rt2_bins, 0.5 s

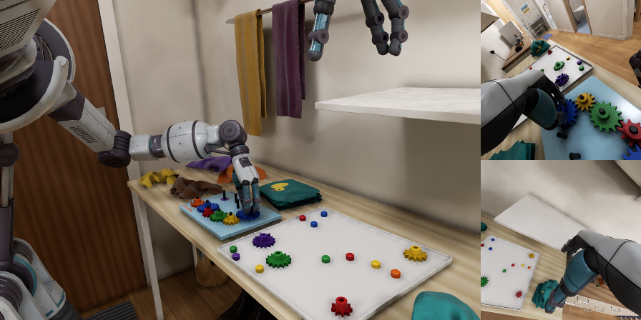R 566 -352 525, 0 0 -100, 100 0 0, 119, tips 21 -14 152, 30 130 154, 6 130 155. L 567 170 60, -1 -2 -100, -4 100 -2, 12, tips 22 -42 153, 34 -75 154, 8 -74 154. Camera 165 -845 518, 35 90 -26, 92 -38 -8

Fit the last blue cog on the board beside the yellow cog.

0 128 128 128 128 128 128 0 128 128 128 128 128 128 128 128 128 128 128 120 128 128 128 255 128 128 128 128 128 128 128 128 128
